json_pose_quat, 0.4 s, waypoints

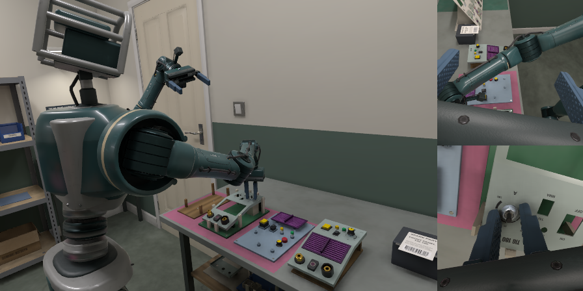R 591 -40 79, 0 0 -100, -47 88 0, 22. L 424 65 541, -7 -90 -43, -97 17 -19, 110. Base. Camera -222 -725 547, 67 71 -22, 71 -70 -7
{"right": {"position": [0.591, -0.040, 0.079], "rotation": [0.001, 0.245, -0.970, 0.002], "gripper": 0.022}, "left": {"position": [0.424, 0.065, 0.541], "rotation": [0.353, 0.503, -0.679, 0.402], "gripper": 0.110}, "base": [0.000, 0.000, 0.000]}

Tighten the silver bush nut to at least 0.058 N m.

{"right": {"position": [0.592, -0.040, 0.078], "rotation": [0.002, 0.640, -0.768, -0.002]}}
